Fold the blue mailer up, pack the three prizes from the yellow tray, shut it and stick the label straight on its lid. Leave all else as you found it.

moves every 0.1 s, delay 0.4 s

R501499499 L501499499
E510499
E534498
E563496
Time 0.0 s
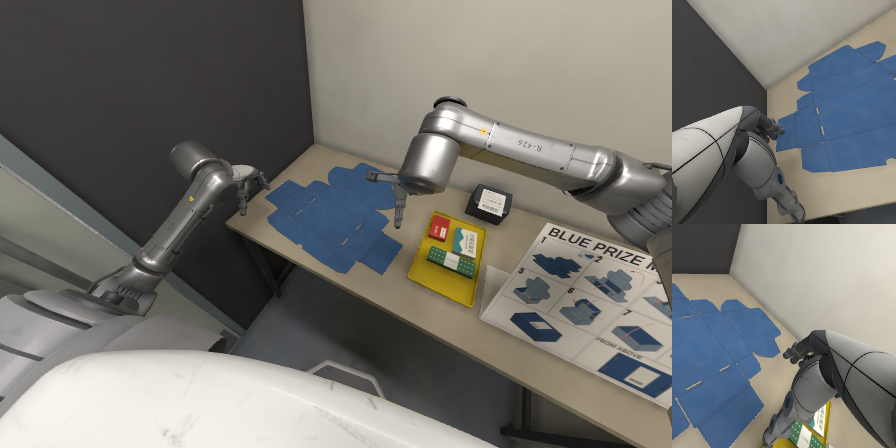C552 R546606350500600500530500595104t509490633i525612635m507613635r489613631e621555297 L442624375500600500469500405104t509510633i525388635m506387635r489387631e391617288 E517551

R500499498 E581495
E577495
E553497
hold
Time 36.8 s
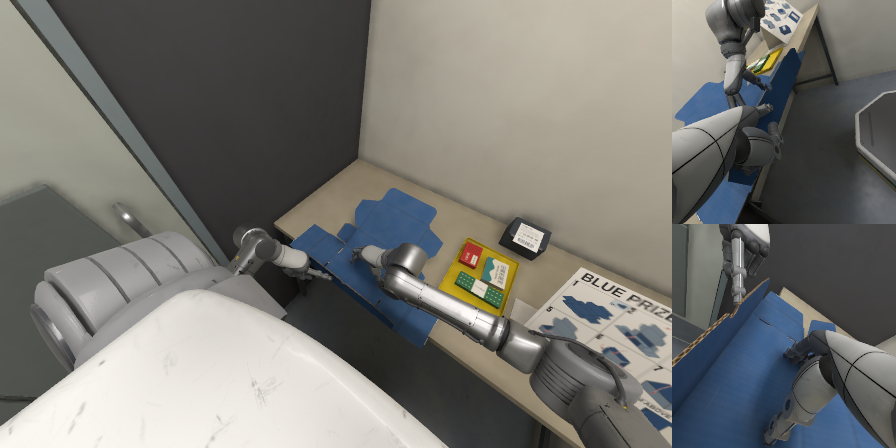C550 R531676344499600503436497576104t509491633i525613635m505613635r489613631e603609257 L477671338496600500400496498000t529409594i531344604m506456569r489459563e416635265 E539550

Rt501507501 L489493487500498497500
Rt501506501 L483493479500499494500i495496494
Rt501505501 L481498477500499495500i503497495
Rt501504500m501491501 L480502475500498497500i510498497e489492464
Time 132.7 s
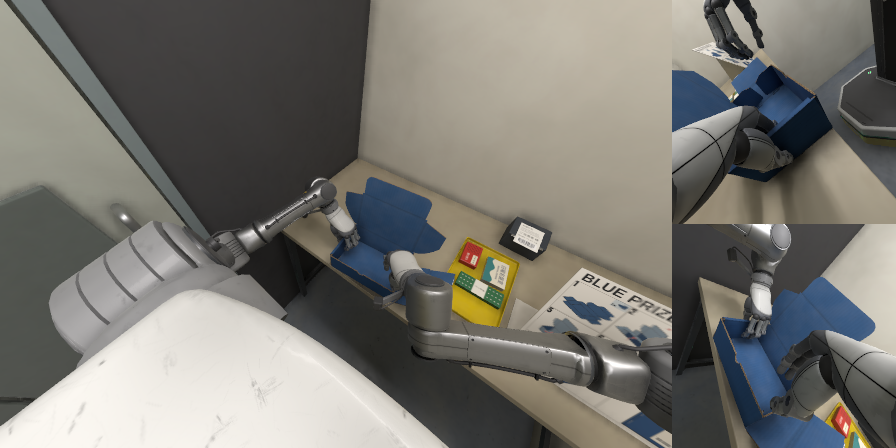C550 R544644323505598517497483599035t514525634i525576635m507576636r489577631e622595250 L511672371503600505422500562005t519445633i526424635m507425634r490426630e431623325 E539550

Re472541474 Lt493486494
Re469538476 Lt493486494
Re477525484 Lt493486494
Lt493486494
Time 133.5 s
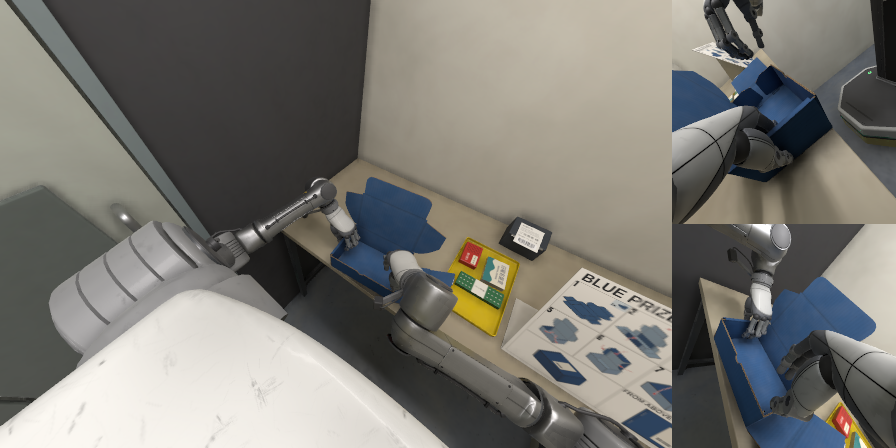C550 R544645323505598517497483599035t514525634i525576635m507576636r489577631e606623232 L511672372503600505422500562005t519445633i526424635m507425634r490426630e432623326 E539550

R522498491500498502500 Lt493486493
R542498483499497505500 Lt493486494
R554497478499496506500 Lt493486494
R555497477500496506500 Lt493486494
R553497479500496506500e541471455 Lt493486494
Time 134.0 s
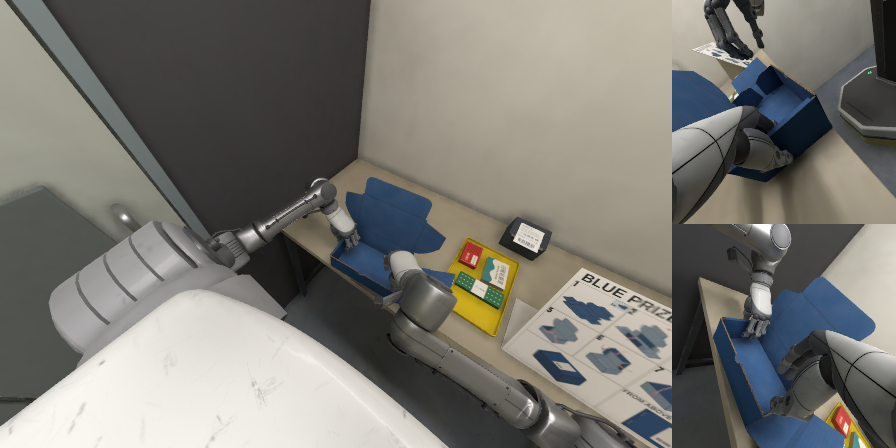C550 R545645322505598517497483599035t514525634i525576635m507576636r489577631e609623230 L511672372503600505422500562005t519445633i526424635m507425634r490426630e432623325 E539550

R550498480500497506500e537468456 Lt493486494
R547503480501499508500 Lt493486494
R542510480502501511500 Lt493486494
R537519480504503516500 Lt493486494
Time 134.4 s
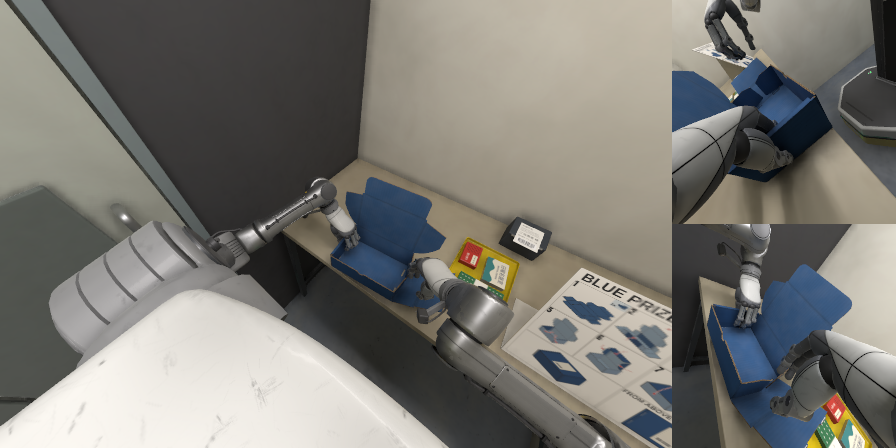C550 R566644314496599516493484598035t514525634i525576635m507576636r489577631e625614211 L511672372503600505422500562005t519446633i526424635m507425634r490426630e431623326 E539550

R533525480506505519500 Lt493486493
R528526482507506518500 Lt493486493
R522522485506505515500 Lt493486493
R512513491504503509500 Lt493486494
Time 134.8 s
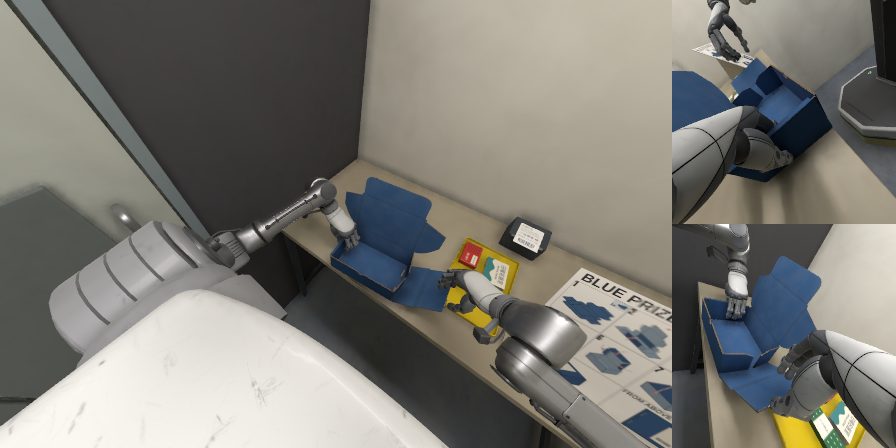C550 R584646307483597518494481598035t514525634i525576635m507576636r489577631e633605191 L511672372503600505422500562005t519445633i526424635m507425634r490426630e431623326 E539550

Lt493486494
Lt493486494
Lt493486494
R499500499 Lt493486494
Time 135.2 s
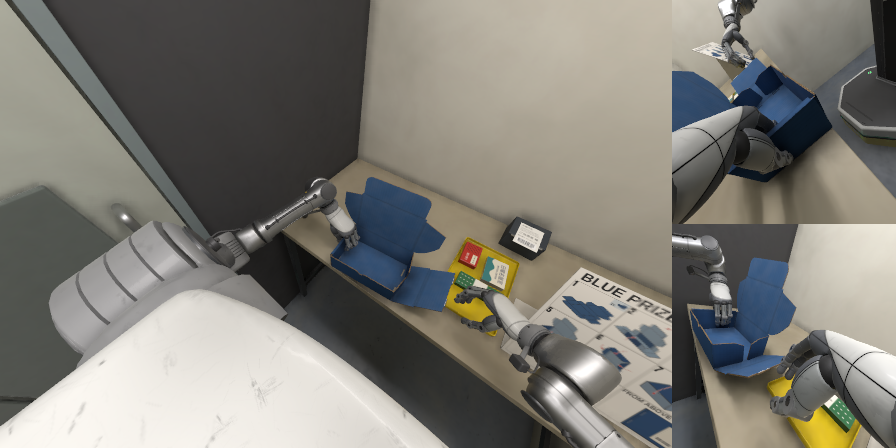C550 R593656301462588527506473596035t514525634i525576635m507576636r489577631e631605178 L511672372503600505422500562005t519446633i526424635m507425634r490426630e431623326 E539550

Lt493486494
Lt493486494
Lt493486494
R501504501502499503500t500497500i500503500m500503500r500503500 Lt493486494
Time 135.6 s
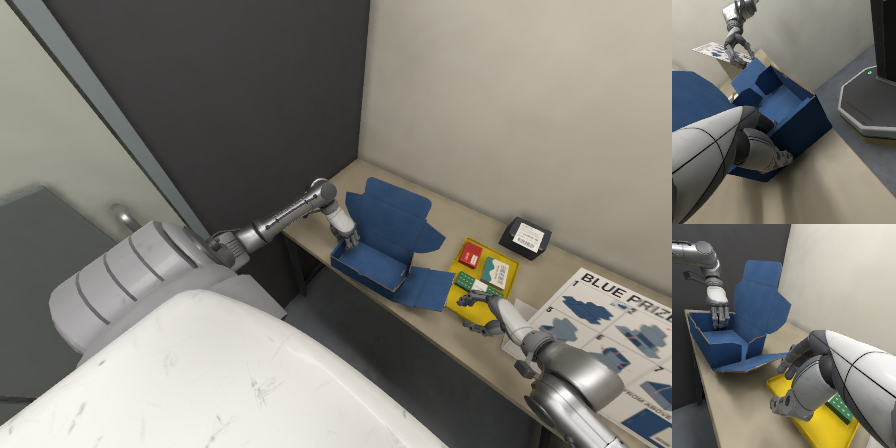C550 R594656301462588528507472596035t514525634i525576635m507576636r489577631e631606177 L511672372503600505422500562005t519446633i526424635m507425634r490426630e431623326 E539550

R504514505506498509500t499494500i500507501m500507500r500507500 Lt493486493
R505520508508498512500t499491500i500509501m500509500r500509500 Lt493486493
R502518509508498511500i500507500 Lt493486494
R495511510505499507500 Lt493486494
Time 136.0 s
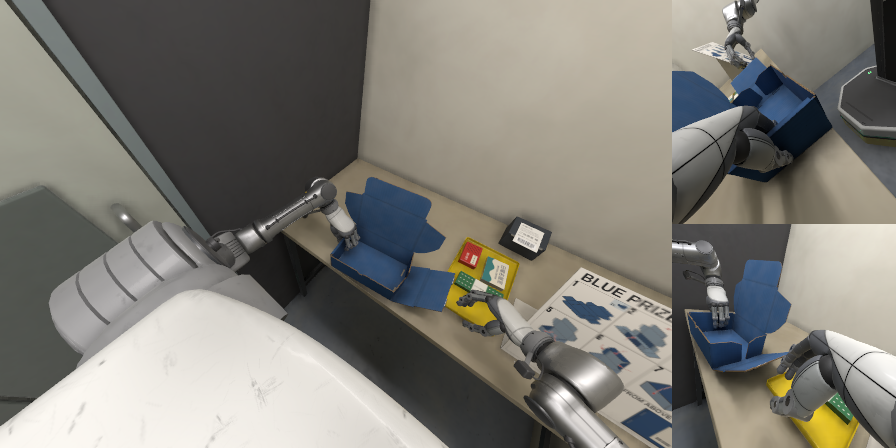C550 R594657301460587529507471596036t514525634i525577635m507577636r489578631e631606178 L511672372503600505422500562005t519446633i526424635m507425634r490426630e431623326 E539550

R486506511 Lt493486494
R481499512500499500500 Lt493486494
R481490511500498497500 Lt493486494
R482481512499497494500 Lt493486494
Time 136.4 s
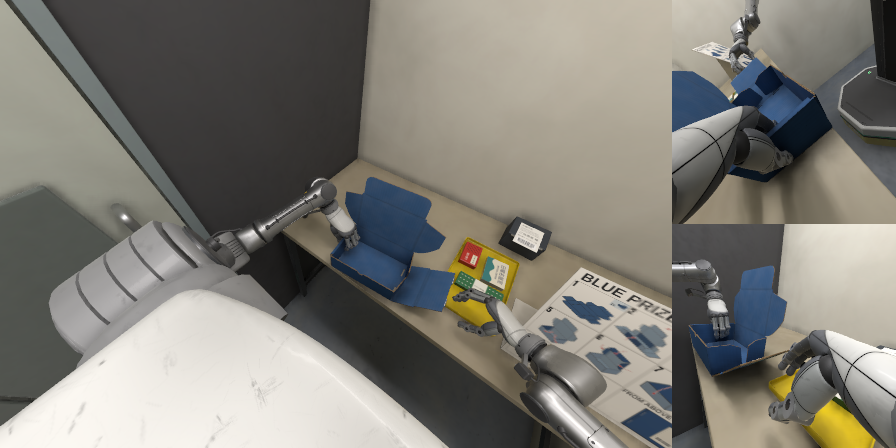C550 R594663305447577536509463592053t513516634i525586636m507585636r489586631e632605183 L511672372503600505422500562005t519446633i526424635m507425634r490426630e431623326 E539550

R479476514498497491500 Lt493486494
R475473518497496490500 Lt493486493
R472475519497495489500 Lt493486493
R470478521498493489500 Lt493486494
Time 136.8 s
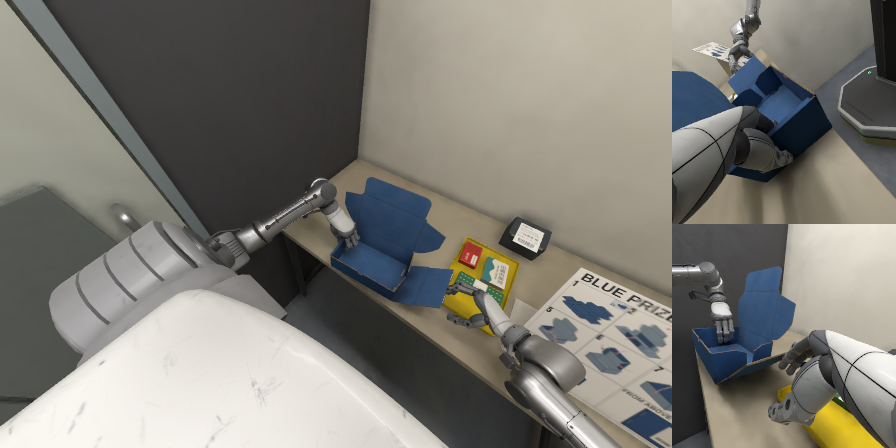C550 R587661310449579534505463593054t513516634i525586635m507585636r489586631e629610186 L511672372503600505422500562005t519446633i526424635m507425634r490426630e431623326 E539550

R469483522499491490500 Lt493486494
R472487522500490490500 Lt493486494
R474491520500489489500 Lt493486494
R479492517499488488500 Lt493486494
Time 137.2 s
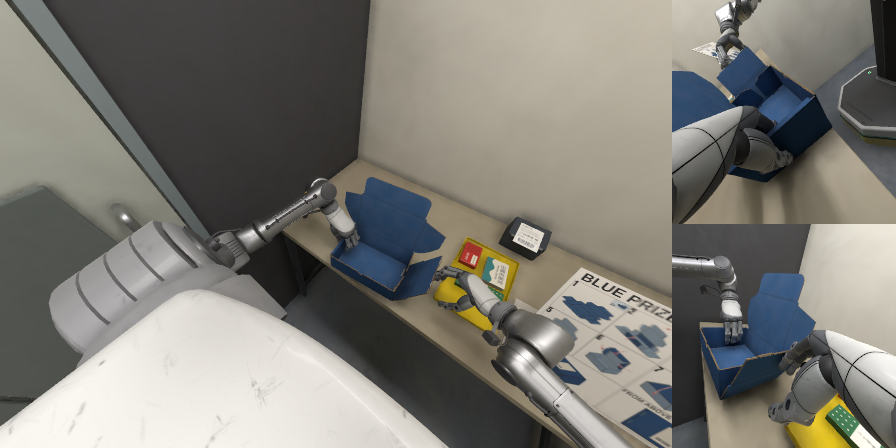C550 R576651318459587528494467594054t513516634i525586635m507586636r489586631e629612198 L511672372503600505422500562005t519446633i526424635m507425634r490426630e431623326 E539550

R484493513497487487500 Lt493486494
R489495511495488487500 Lt493486494
R489497510495488486500 Lt493486493
R489498510495487486500 Lt493486493
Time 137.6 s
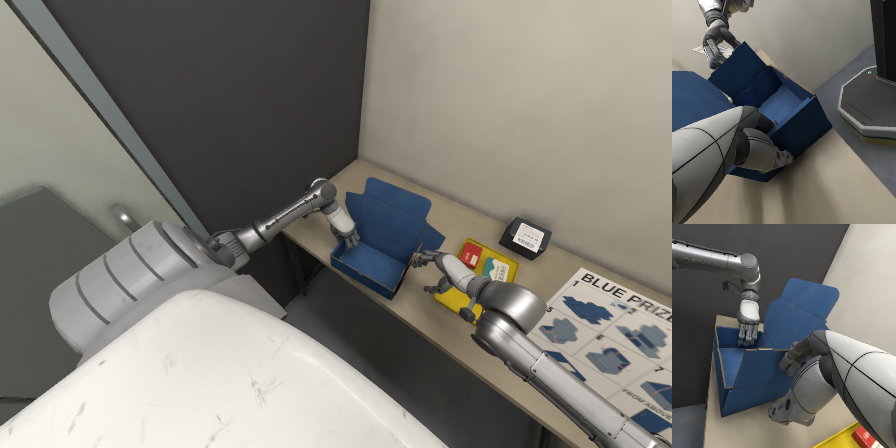C550 R566648326470593521474471592054t513516634i525586635m507586636r489586631e630607215 L511672372503600505422500562005t519446633i526424635m507425634r490426630e431623326 E539550

R489500510495486487500 Lt493486493
R489502511495486487500 Lt493485494
R490504511495487487500e493468542 Lt493485494
R491506510496487488500i501505501 Lt493485494
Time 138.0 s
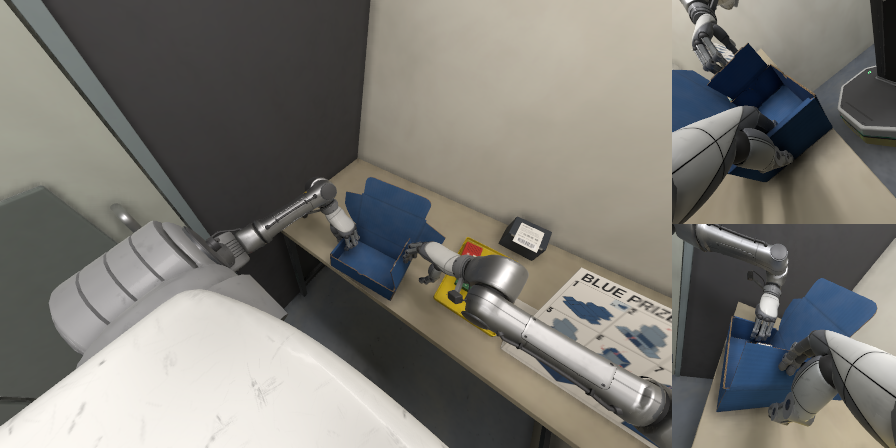C550 R562647331486598511454484587053t513516634i524583635m507586636r489586631e633595232 L511672372503600505422500562005t519446633i526425635m507426634r490426630e431623326 E539550

R491510509496487489500 Lt493485493
R492515508497487491500i501506501 Lt493485493
R494520507498487493500i501506500 Lt493485493
R497522505499488495500 Lt493485494
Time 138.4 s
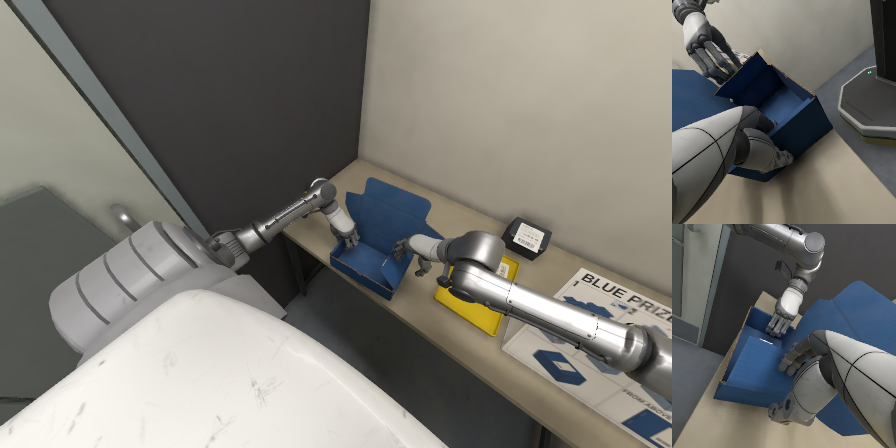C550 R559649335503600503436500577052t513516634i525582635m507586636r489586631e630582249 L511672372503600505422500562005t519446633i526425635m507426634r490427630e431623325 E539550

R499521502500490498500 Lt493485494
R502519500501492501500i500503500 Lt493485494
R504518498501494503500i499501500 Lt493485493
R506517497502496504500i499498500 Lt493485493
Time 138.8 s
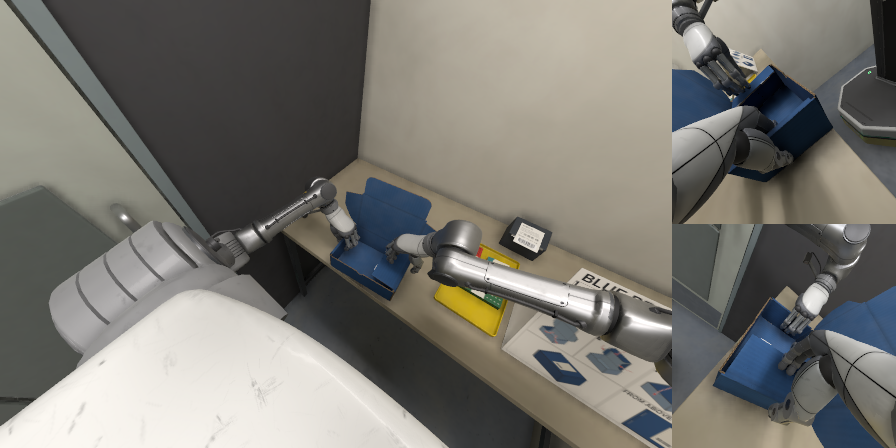C550 R557657338513599500424510564054t513516634i526587636m507586636r489586631e625578258 L511672371503600505422500562005t519446633i526425635m507426634r490427630e431623325 E539550

R508517495502498505500i499497500m500502500 Lt493485493
R511516492501499505500i500497500 Lt493485493
R513513491501500505500 Lt493485493
R511509492i500498500 Lt493486493
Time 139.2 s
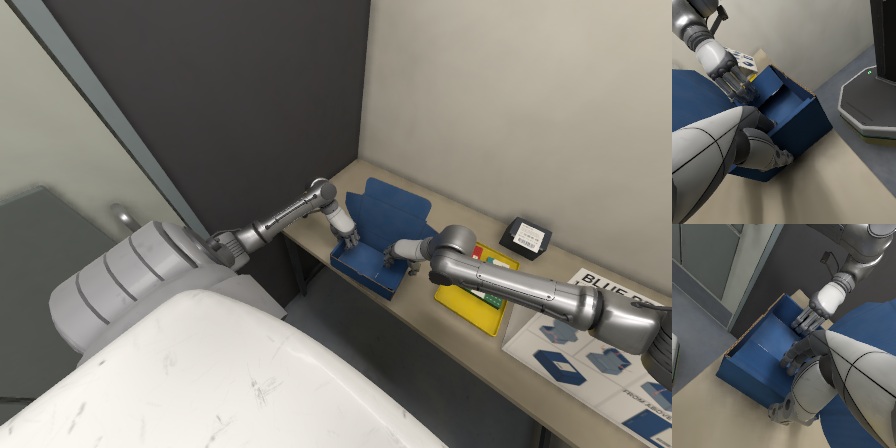C550 R558664339510599503418506557055t513516634i525589636m507585635r489586631e624580259 L511672371503600505422500562005t519446633i526425635m507426634r490427630e431623325 E539550

R506505495500500501500 Lt493486494
Ri500497500m500499500 Lt493486494
Lt493486494
Lt493486494
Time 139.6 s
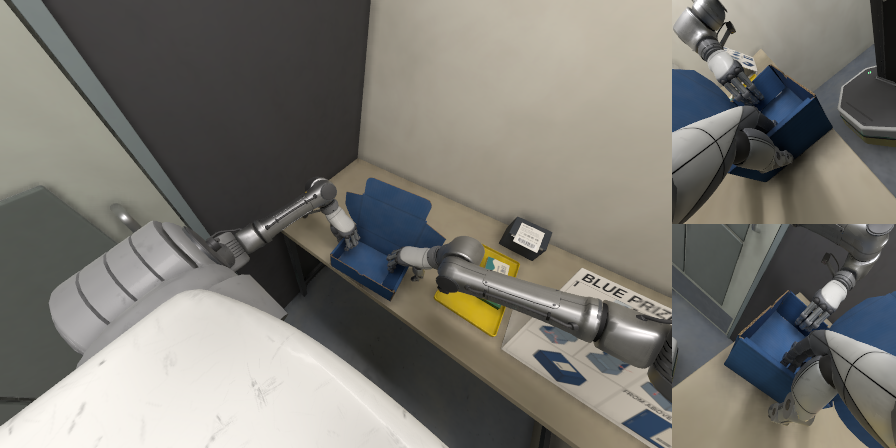C550 R562669336503600505417500556055t513516634i525587636m507587635r489586631e626583254 L511672371503600505422500562005t519446633i526425635m507425634r490426630e431623325 E539550

R501501498t501504500i500500499m500501500r500497500 Lt493486494
R502504498t501505500i500501500r500495500 Lt493486494
R502507498t501505500 Lt493486494
R502507499t501504500r499500500 Lt493486493
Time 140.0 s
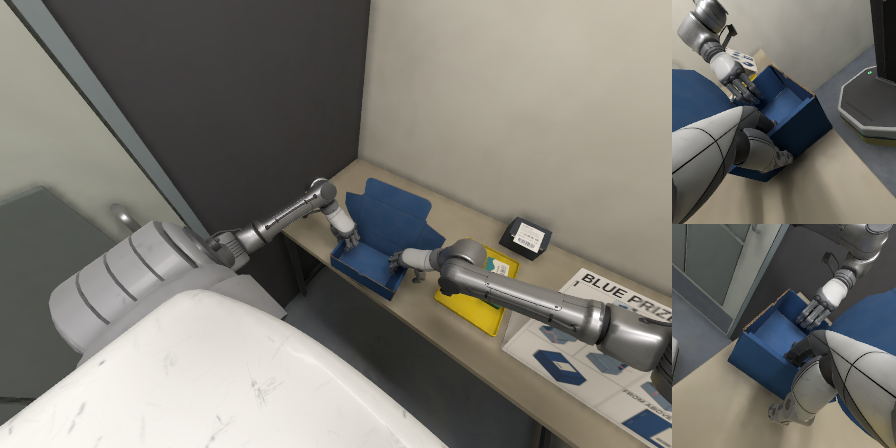C550 R562670336503600505417500556055t513516634i525586636m507587635r489586631e626583254 L511672371503600505422500562005t519446633i526424635m507425634r490426630e431623325 E539550

R502506499t501504500r500501500 Lt493486493
Rt501504500 Lt493486494
Lt493486494
Rt501503500 Lt493486494
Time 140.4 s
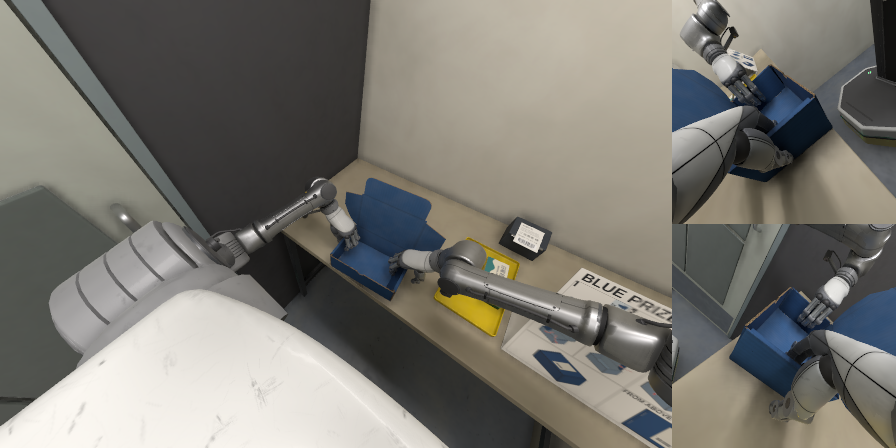C550 R563672336503600505417500556051t514521634i525588636m507588635r489584631e625584254 L511672371503600505422500562005t519446633i526424635m507425634r490426630e431623325 E539550

Rt501503500 Lt493486494
Lt493486494
Rt500503500 Lt493486494
Rt500503500 Lt493486494
Lt493486493
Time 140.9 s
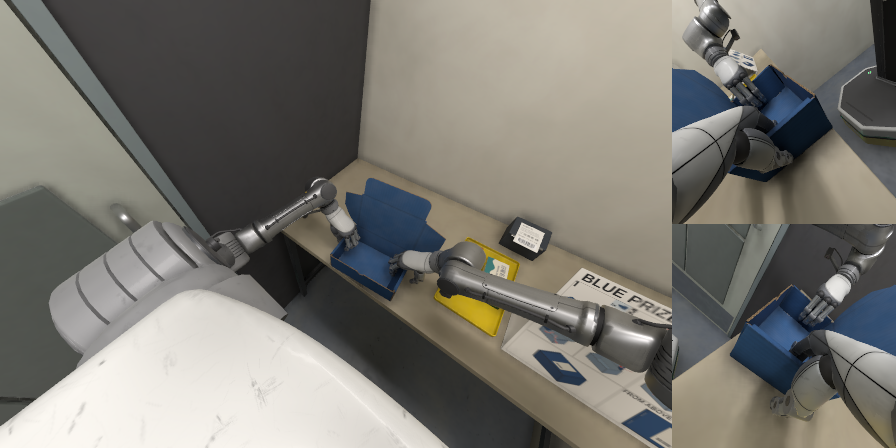C550 R563673336503600505417500556046t515527634i525588636m507588635r489586631e625584254 L511672371503600505422500562005t519445633i526424635m507425634r490426630e431623325 E539550

Rt500503500 Lt493486493
Lt493486494
Rt500503500 Lt493486494
Lt493486494
R500499498t500502500 Lt493486494
Rt500502500 Lt493486494
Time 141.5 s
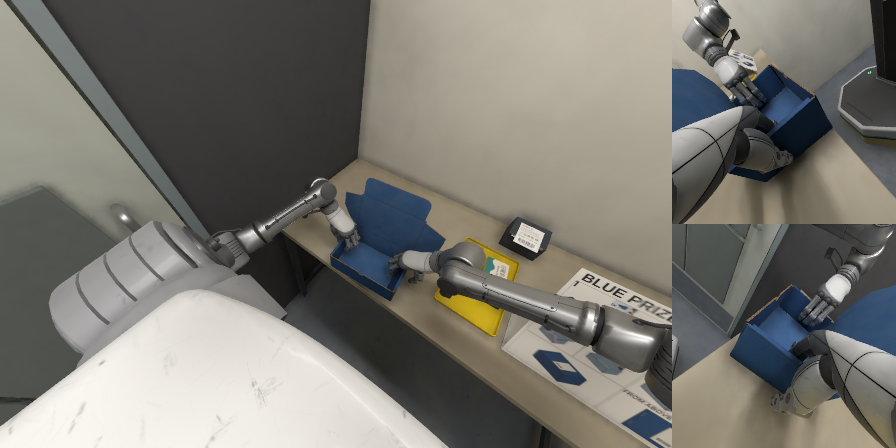C550 R563673336503600505417500556041t515531634i525588636m507588635r489586631e625584254 L511672371503600505422500562005t519446633i526424635m507425634r490426630e431623325 E539550

R500498498 Lt493486494
Rt500502500 Lt493486494
R500498499t500502500 Lt493486493
R500498499t500502500 Lt493486493
Rt500502500 Lt493486493
R500498498t500502500 Lt493486494m500505499
Rt500502500 Lt493486494
R500498498t500502500 Lt493486494
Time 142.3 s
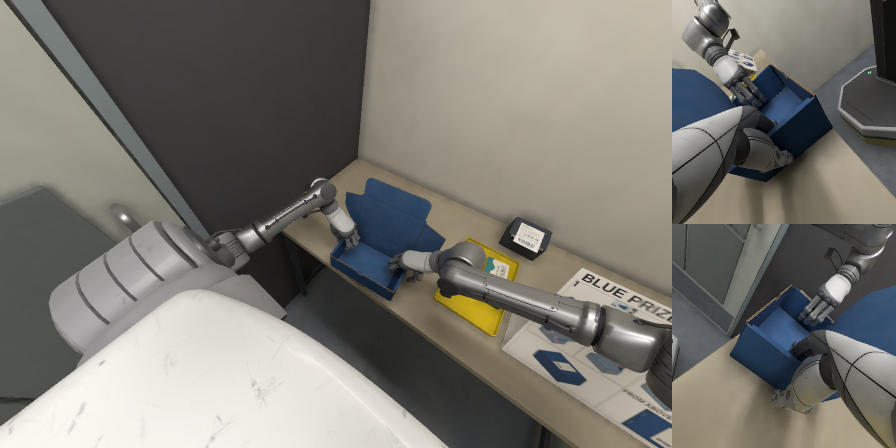C550 R563673336503600505417500556037t516535634i525588636m507588635r489586631e625584254 L511672371503600505422500562005t519445633i526424635m507425634r490426630e431623325 E539550

Rt500502500 Lt493486494
Rt500502500 Lt493486494r500502500
Rt500502500 Lt493486494
Rt500502500 Lt493486494
Rt500502500 Lt493486494
Rt500502500 Lt493486494
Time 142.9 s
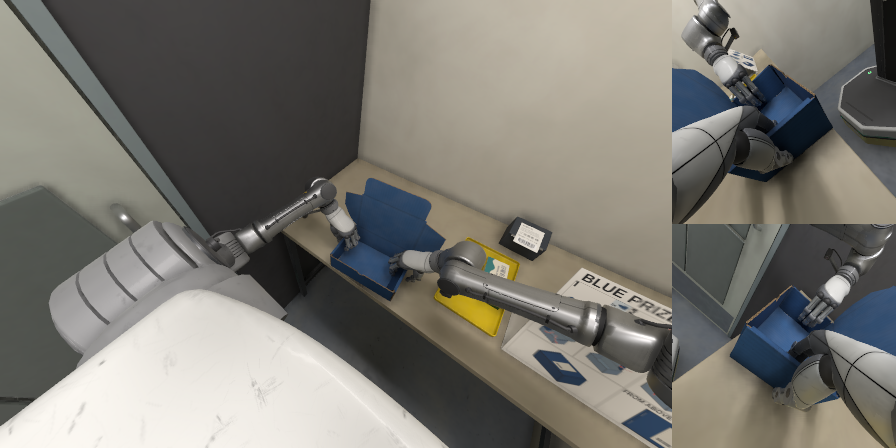C550 R563672336503600505417500556033t517539634i525588636m507588635r489586631e625584254 L511672371503600505422500562005t519445633i526424635m508425634r490426630e431623325 E539550

Rt500502500 Lt493486493
Rt500502500 Lt493486493
Rt500502500 Lt493486494
Rt500502500 Lt493486494
Rt500502500 Lt493486494
Rt500502500 Lt493486494
Rt500500499r500499500 Lt493486494
Rt500507497i499494500m500497500 Lt493486494
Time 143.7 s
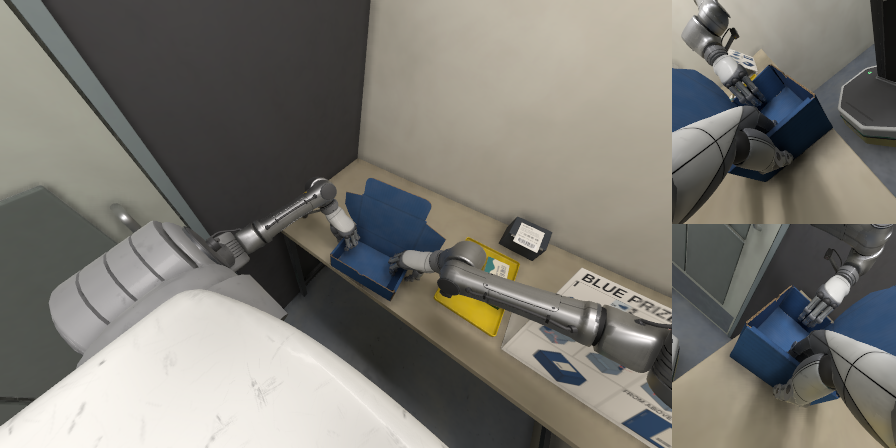C550 R563672336503600505417500556029t517544634i525588636m507588635r489586631e625584254 L511672371503600505422500562005t519446633i526424635m508425634r490426630e431623325 E539550

Rt502517492i499488499m500494499r500497500 Lt493486494
Rt503527486i499481497m500490498r500495499 Lt493486494
Rt502525487r500495499 Lt493486493
Rt502524488i499483497r500495499 Lt493486493
R500498499t502524488 Lt493486493
Rt502523488m499493499r500496500 Lt493486494
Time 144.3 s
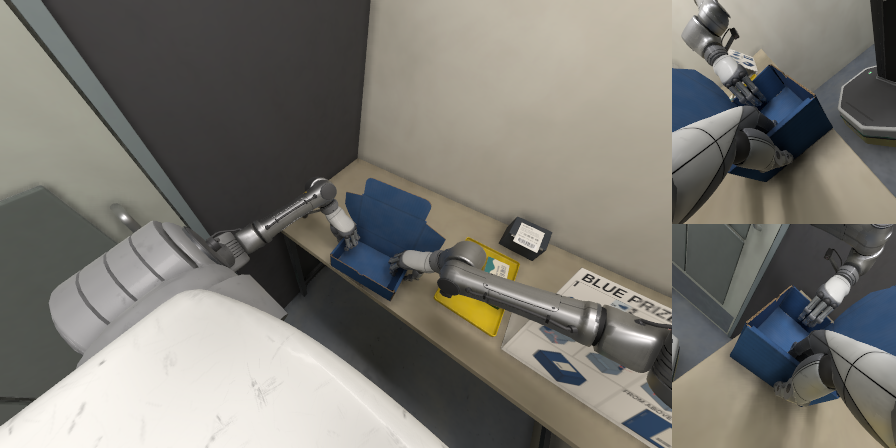C550 R563672336503600505417500556022t518548632i525586636m507586635r489585631e625584254 L511672371503600505422500562005t519446633i526424635m508425634r490426630e431623325 E539550

Rt502523488i499485497 Lt493485494
Rt502523488r500496500 Lt493485494r499502499
Rt501523489m500495499r500496500 Lt493485493
Rt501523489 Lt493485493
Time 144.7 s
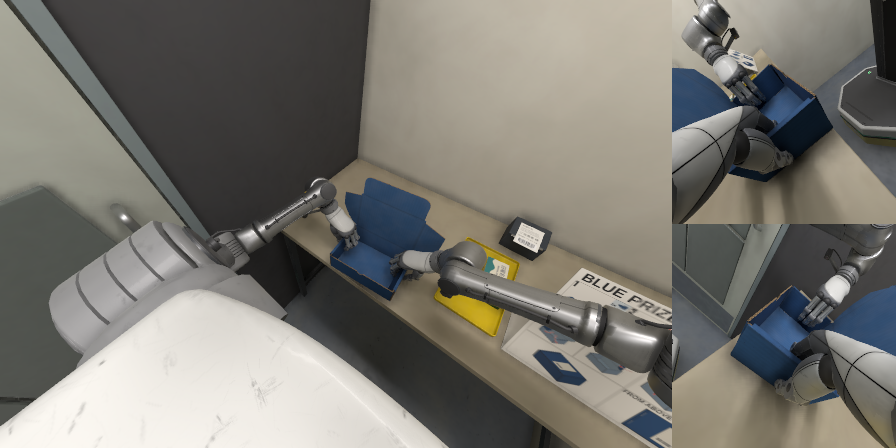C550 R563672336503600505417500556016t519551632i525583635m507583634r489582631e626584254 L511672371503600505422500562005t519446633i526425635m508426634r490427630e431623325 E539550

Rt501523489i499487498m500495499r500496500 Lt493485493
Rt501523489i499487498m500495499r500496499 Lt493485493
Rt501522488i498487497m500495499r500496499 Lt493484493
Rt501522488i498487497m500495499r500496499 Lt493484493i500506498
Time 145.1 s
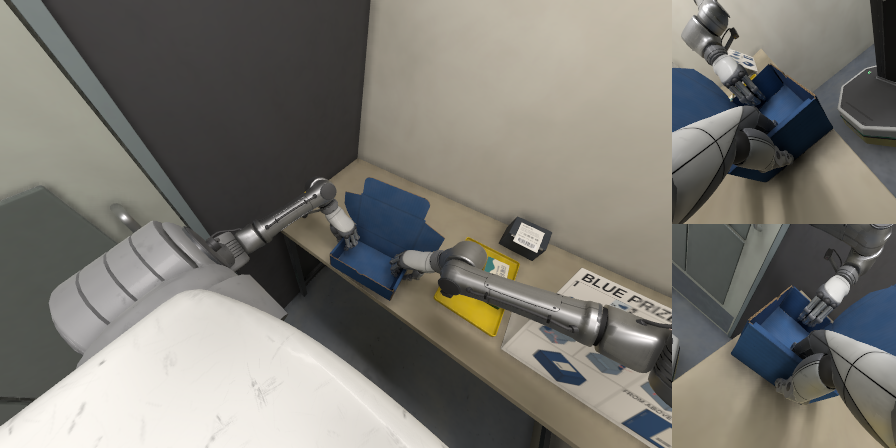C550 R563672336503600505417500556012t519552631i525580635m506580634r489580631e626584254 L511672372503600505422500562005t519446633i526425635m508426634r489427630e431623325 E539550

Rt500522489m500495499 Lt493484493m499504498
Rt500521489 Lt493484493
R499499500t500520490 L502499498t493484493i499505499
R508499502t499517491i499491498m500497499r500498500 L511499500t493484493
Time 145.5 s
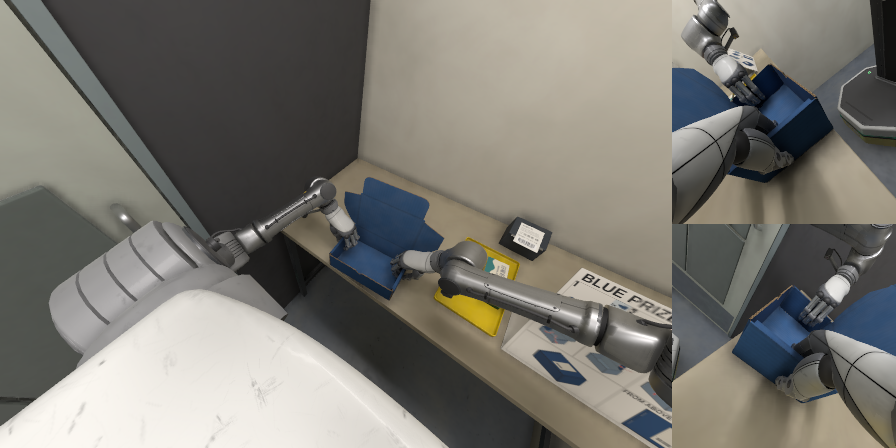C550 R563672336503600504417500556005t520555631i525576634m507577634r489577631e626583254 L510672372503600505422499562005t519447633i526426635m507427634r489427630e431623325 E539550

R521499504t498516493i500492499m500498500e503488503 L524499503t493483493
R531499506t498515493 L534499505t493483493
R535499507t498514494i500493499 L538499505t493484493r501501500
R533499506t498513494 L536499505501500500500t493484493i500506499
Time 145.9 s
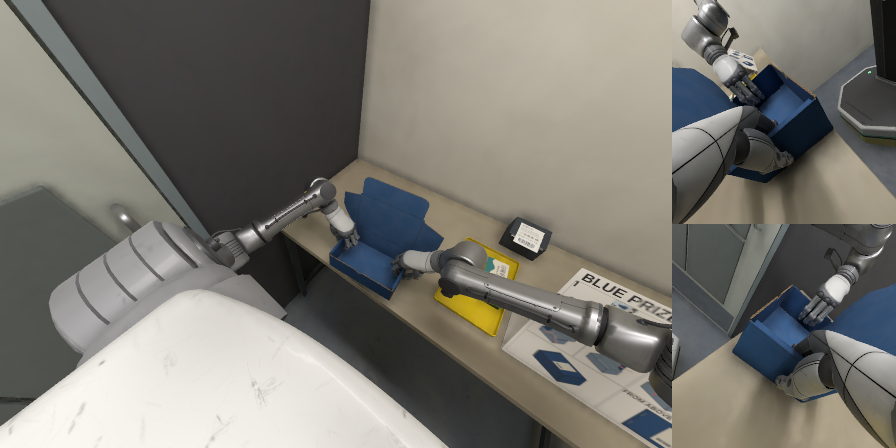C550 R565672336503600504417500556004t520556631i524576634m507576634r489576631e626583254 L512672372503600505422499562005t519447633i526426635m507427633r489427630e432623326 E539550

R530498505t498514494i499492498m500497499 L532499504t493484493
R519498503t497514494 L522499502t493484493
R508498501t497514494i499493498 Lt493484493
Rt497514494 L503499499t493484493
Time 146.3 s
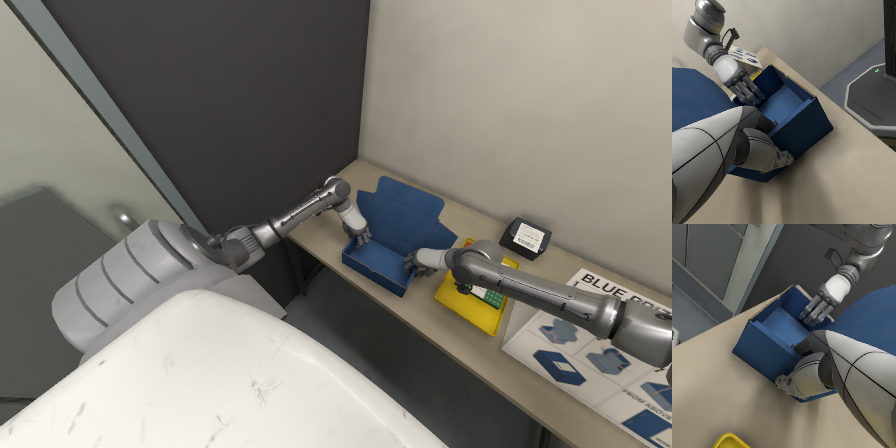C550 R578673339503600505417500556005t519555632i525576635m507577634r489576631e628579254 L525672375503600505422499563005t519447634i526425635m507426633r490427630e443623331 E539550

Rt497514494 Lt493484493
Rt497514494 Lt493484493
Rt496514494 Lt493484493m500504499 B505500502
Rt496514494m500496499 Lt493484493 B514500505
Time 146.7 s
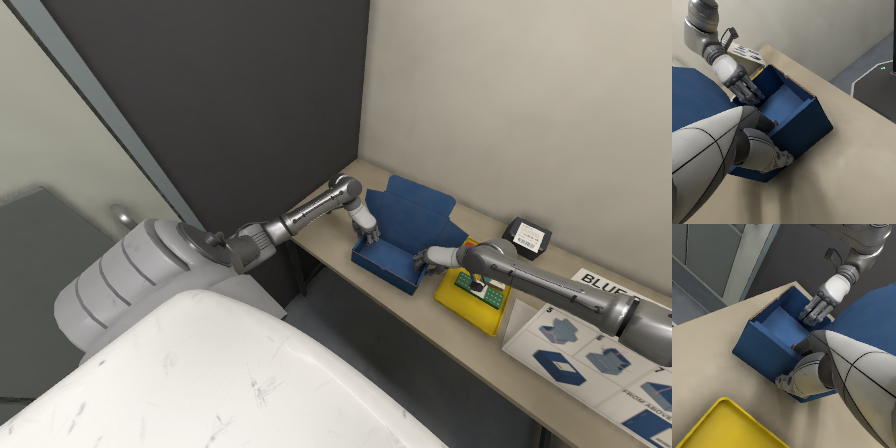C550 R583672339503600504417500556005t519555632i525576635m507577634r489576631e628579253 L530672376503600505422499562005t519447633i526425635m507426633r490427630e448623332 E539550

Rt496514494 Lt493484493 B526499510
Rt496514494 Lt493484493 B537499513
Rt496514494 Lt493484493 B545499516
Rt496514494 Lt493484493 B548500517
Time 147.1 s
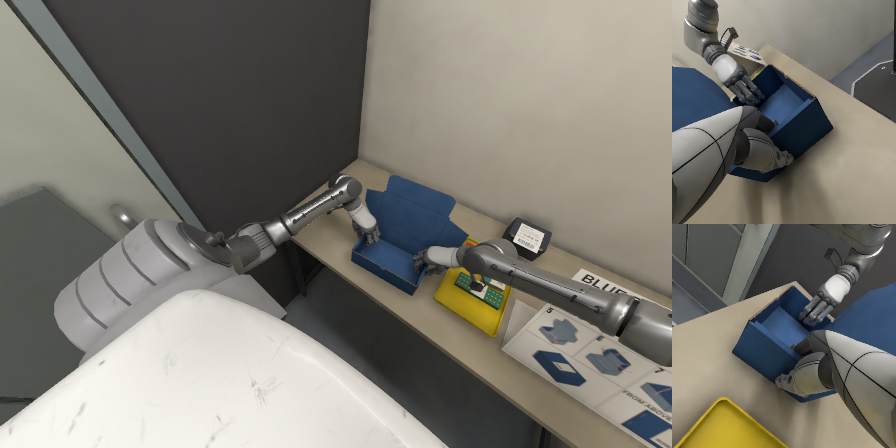C550 R583672340503600505417500556005t519555633i525576635m507577634r489576631e629579254 L530672376503600506422499562005t519447633i526425635m507426634r490427630e449623333 E539550

Rt495514494 Lt493484493 B546499517
Rt495515494 Lt493484493 B541499515
Rt495515494 Lt493484493 B533499513
Rt495515494i500493499 Lt493484493 B523500509
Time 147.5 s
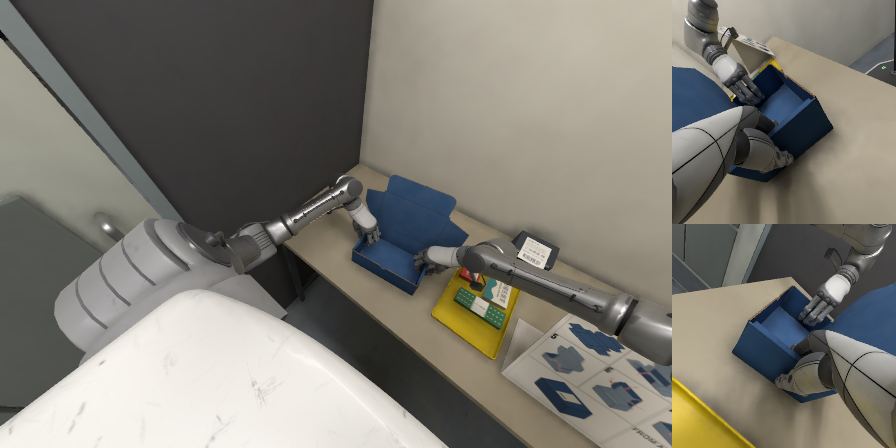C550 R583673340503600504417500556005t519555633i525576635m507576634r489576631e628579253 L530673376503600505422499562005t519447633i526425635m507426634r490427630e448623332 E539550

Rt495515493 Lt493484493 B511500504
Rt495515493 Lt493484493
Rt495515493 Lt493484493
Rt494514493 Lt493484493
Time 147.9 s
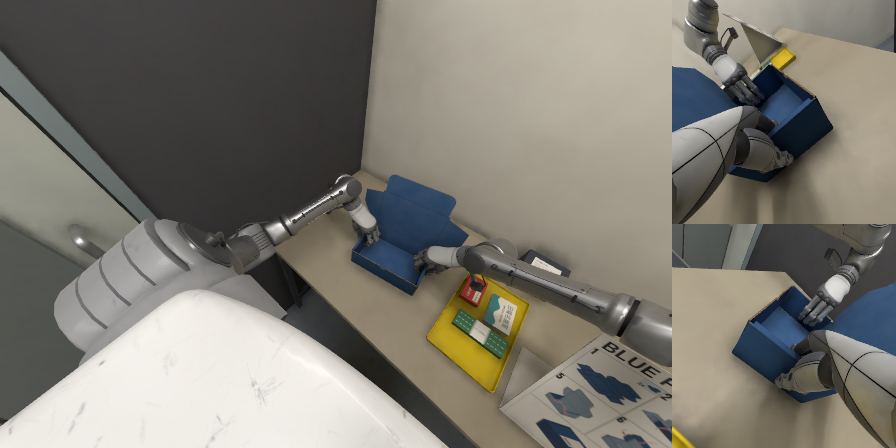C550 R583672339503600504417500556005t519555633i525576635m507576634r489576631e628578252 L529672375503600505422499562005t519447633i526425635m507426634r490427630e447623331 E539550

Rt494514493 Lt493484493
Rt494514493m500496498 Lt493484493
Rt494515493 Lt493484493
Rt494515494 Lt493484493
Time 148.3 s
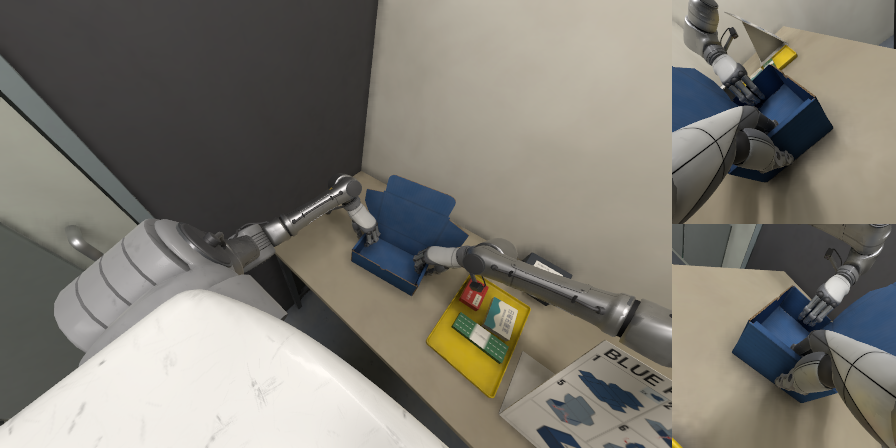C550 R583672340503600505417500556005t519555633i525576635m507576635r489576631e629579253 L530672376503600505422499562005t519447633i526425635m507426634r490427630e448623332 E539550

Rt494515494 Lt493484493
Rt494515494 Lt493484493
Rt493515493r500498499 Lt493484493
R500499498t493515493 L500499499t493484493 E493502
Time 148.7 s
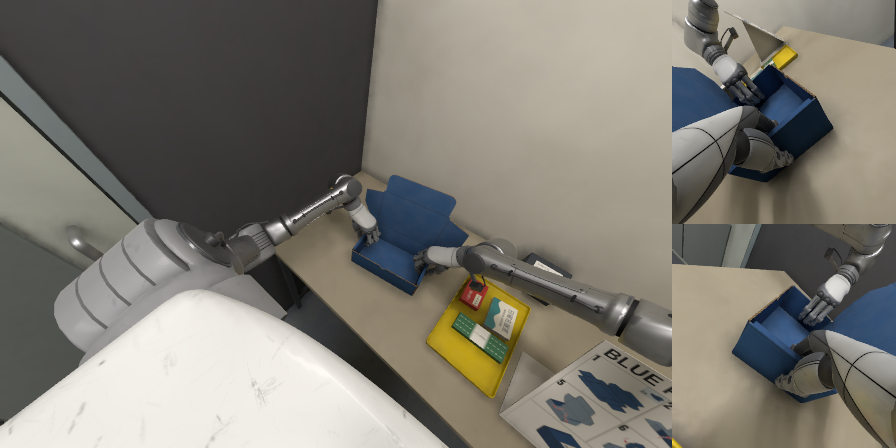C550 R583672340503600504417500556005t519555633i525576635m507576634r489576631e628579253 L530672376503600505422499562005t519447633i526425635m507426634r490427630e448623332 E539550

Rt493515493 Lt493484493 E471509
Rt493514493r500498500 Lt493484493 E441518
Rt493514494 Lt493484493 E419524
Rt493514494 Lt493484493 E417525
Rt493514494 Lt493484493 E438518
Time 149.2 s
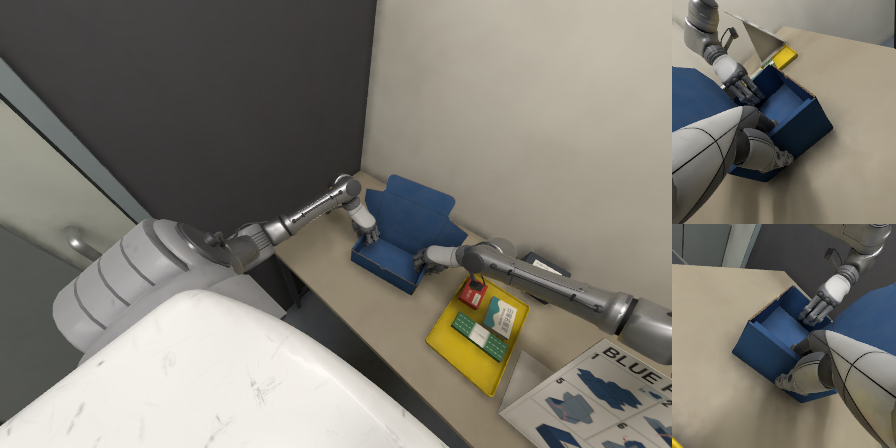C551 R580672342503600505415500553005t519555633i525576635m507576634r489576631e628579256 L526672377503600505420499560005t519446633i526425635m507426634r490427630e445623331 E537550

R500499499t493514493 Lt493484493
Rt493515493 Lt493484493
Rt493514493r500497499 Lt493484493
Rt493514494 Lt493484493
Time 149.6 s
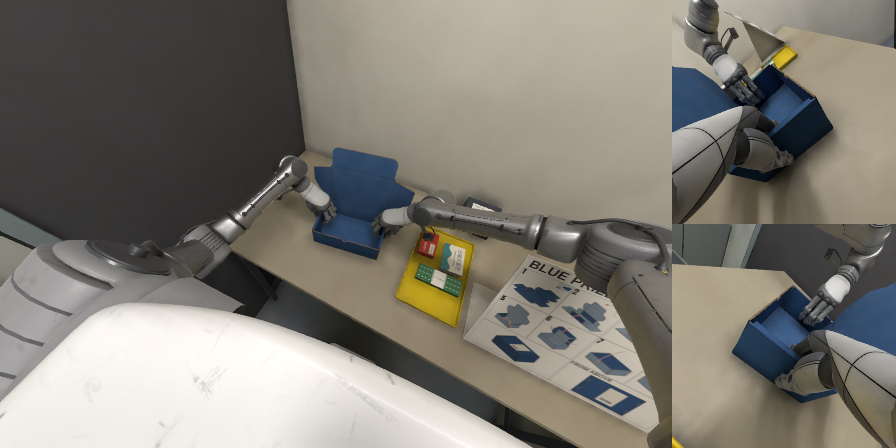C556 R542670361501600505403500525005t519555633i525576635m507576634r489576631e614577295 L479670377501600506406499533005t519446633i526425635m507426634r490427630e417621309 E519556

Rt493514494 Lt493484493
Rt493515494 Lt493484493
Rt493515493r500498500 Lt495486494i499506499m500504499r500501500
Rt493515493 Lt497494498i499502500m500501500
Rt493515493 Lt500501500i500499500m500499500r500499500
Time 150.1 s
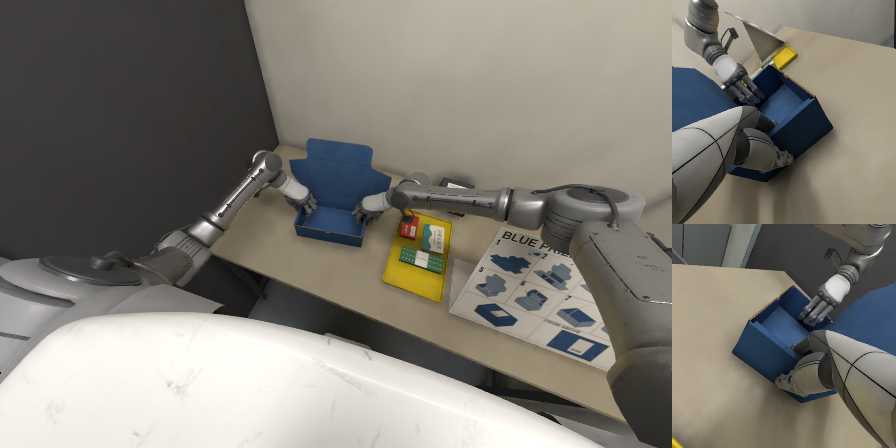C557 R535670363501600505402500519005t519555633i525576635m507576634r489576631e610577300 L472670376501600506404499528005t519446633i526425635m507426634r490427630e413621304 E516557

Rt493515493
Rt493515493r500497499 Lm500499500r500499500
Rt493515494 Lt500501500i500499500m500499500r500499500
Rt493514494 Lt500502500i500497500m500498500r500497500
Rt493515493 Lt499508500i500493500m500494500r500493500
Rt493515493 Lt498515500m500493501r499493501
Rt493515493 Lt497516500i499497500r499496501
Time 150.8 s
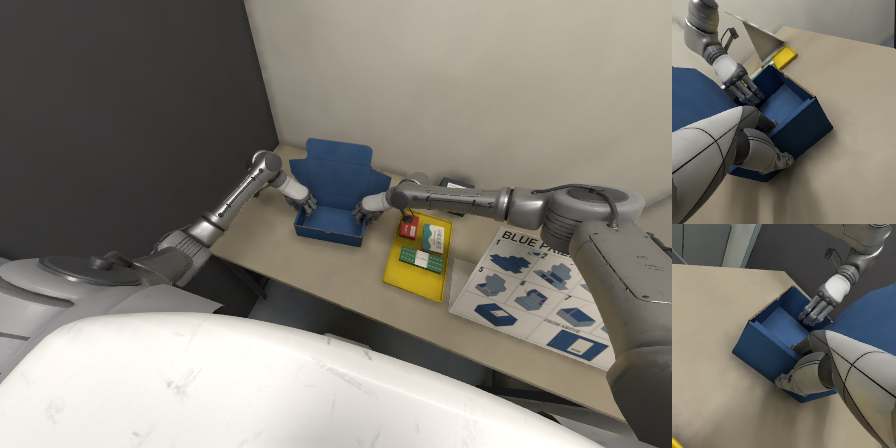C557 R535670363501600505402500519005t519555633i525576635m507576634r489576631e610577300 L472670376501600506404499528008t519448634i526424635m507425634r490426630e413621304 E516557

Rt493514493 Lt497515500i499501500m500498501
Rt493514493 Li499503500m499501500r500501500
Rt493514494 Lm499502500r500502500
Rt493514494 Li500503500m500503500r500503500
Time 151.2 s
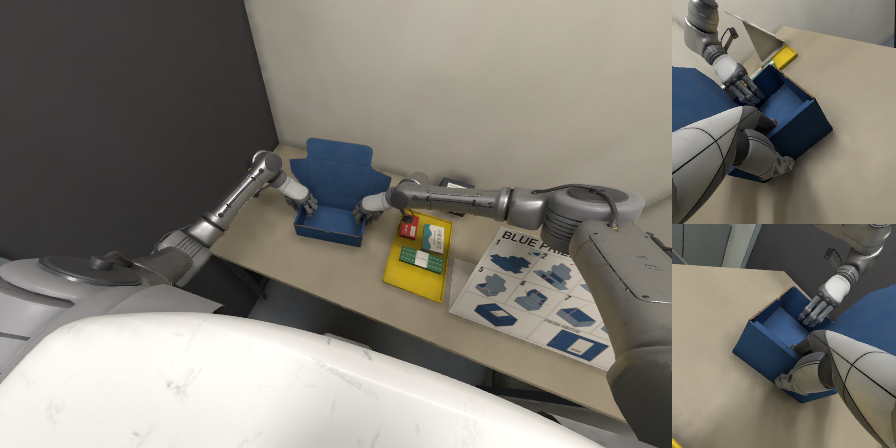C557 R535670363501600505402500519005t519555633i525576635m507576634r489575631e610577300 L472670376501600506404499528025t517458634i526417635m507418635r489419631e413621304 E516557

Rt493515494 Li500503500m500503500r500503500
Rt493515493 Li500503500m500503500r500503500
Rt493515493 Li500503500m500503500r500503500
Rt493515493r501498499 Lr500503500
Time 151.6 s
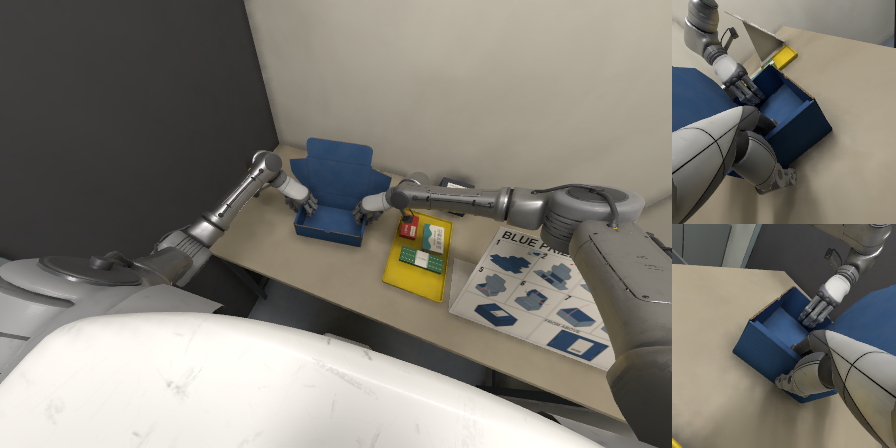C557 R535670363501600505402500519005t519555633i525576635m507576634r489575631e610577300 L472670376501600506404499528035t515470634i525420635m506419635r489420631e413621304 E516557

Rt492514493 Li500503500m500503500r500503500
Rt492514494m500495499 Li500502500r500503500
Rt492514494 Lm500503500
Rt492514494 Lt499504500i500498500m500499500r500498500
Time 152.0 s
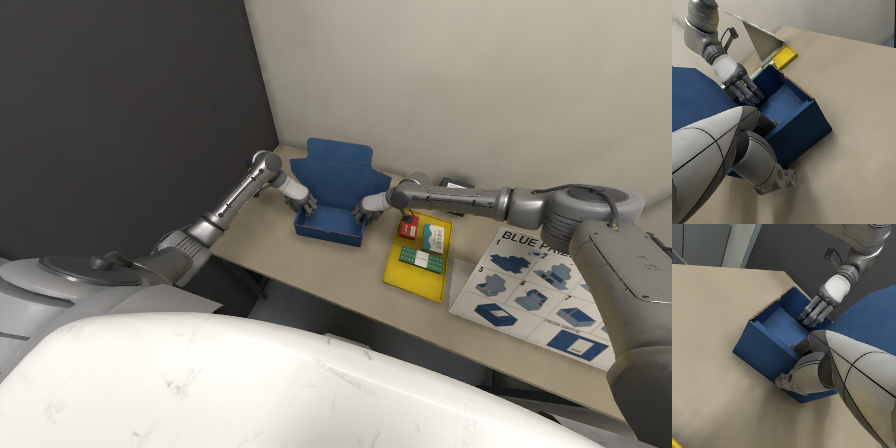C557 R535670363501600505402500519005t519555633i525576635m507576634r489575631e610577300 L472670376501600506404499528031t515470634i525423635m506422635r489424631e413621304 E516557

Rt492514493 L500489499i500497500r500497500
Rt492515493 L501475499
Rt492514493 L501463499i500499500
Rt492514494 L501459498t500501500i500501500
Rt492514494 L502465496500498500500i500502500
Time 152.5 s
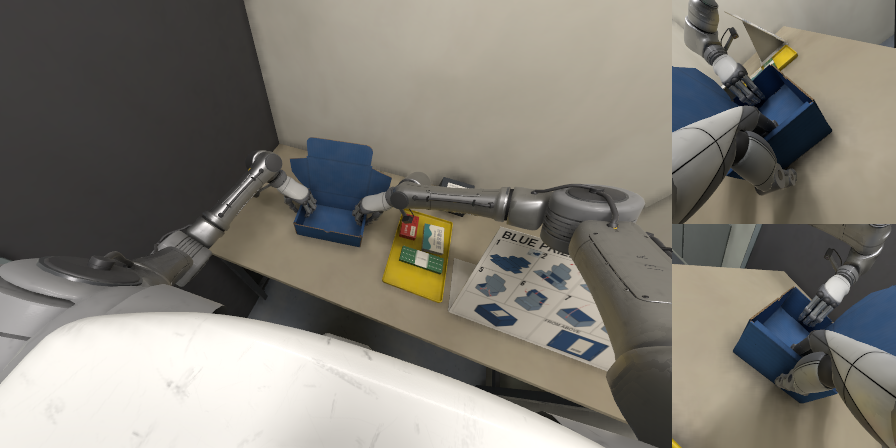C557 R535670363501600505402500519005t519555633i525576635m507576634r490576630e610577300 L472670376501600506404499528032t515472634i525424636m506424635r489425631e412621304 E516557

Rt492515494 L504474493500495499500
Rt492515493 L509484487501488498500
Rt492515493 L513490481502482497500
Rt492515493 L517494475502476496500e505526463
